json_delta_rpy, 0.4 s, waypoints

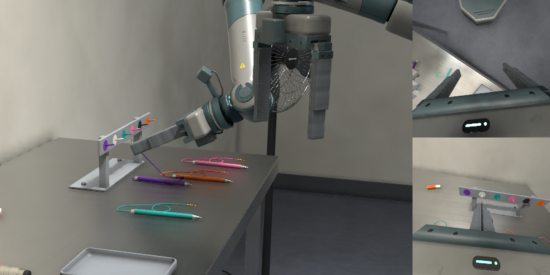R 655 -509 89, 64 -63 -44, -71 -71 0, 2. L 594 -98 216, 0 0 -100, 0 100 0, 128. Camera 1235 735 434, -50 -84 -23, -86 51 2

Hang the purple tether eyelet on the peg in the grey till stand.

{"right": {"position": {"x": 2.2, "y": -1.3, "z": 0.9}, "rotation": {"roll": 0.1, "pitch": -0.1, "yaw": 0.2}, "grip": 0.00}, "left": {"position": {"x": -0.2, "y": 0.4, "z": -0.1}, "rotation": {"roll": -0.1, "pitch": -0.1, "yaw": 0.0}}}
